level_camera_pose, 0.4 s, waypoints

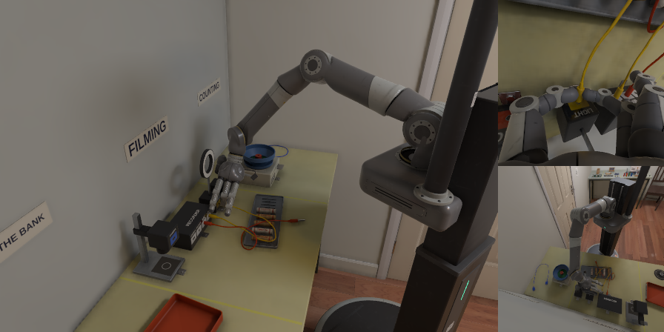R -106 809 1134, -23 88 -42, -9 -45 -89, 5, tips 0 -17 157, 30 94 176, 0 12 159, -30 95 176. Base. Camera 834, -1 49 87, 100 1 0
R473702534477588458491455411005t500500500i500500500m500500500r500500500 B500500500

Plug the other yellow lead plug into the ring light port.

R473702534476588458491455411000t500507496m500488493
